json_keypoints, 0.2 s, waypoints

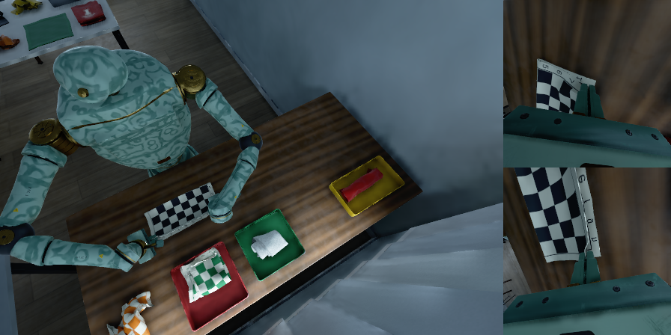R 445 -173 37, -34 21 -92, 94 0 -35, 2. L 460 117 36, -34 -1 -94, 94 -3 -34, 2. Base. Camera 757 117 1005, -37 21 -91, 50 87 0
{"right": {"points": [485.1, -198.7, 147.2, 434.3, -173.3, 40.9, 455.0, -173.4, 33.3]}, "left": {"points": [501.4, 118.4, 148.5, 470.6, 117.2, 32.0, 450.0, 117.8, 39.6]}, "base": [0.0, 0.0, 0.000]}

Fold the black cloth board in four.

{"right": {"points": [485.4, -199.6, 139.1, 433.9, -174.3, 33.1, 455.9, -174.3, 25.0]}, "left": {"points": [499.7, 118.1, 141.4, 469.4, 117.0, 24.7, 447.4, 117.6, 32.8]}, "base": [0.0, 0.1, 0.000]}
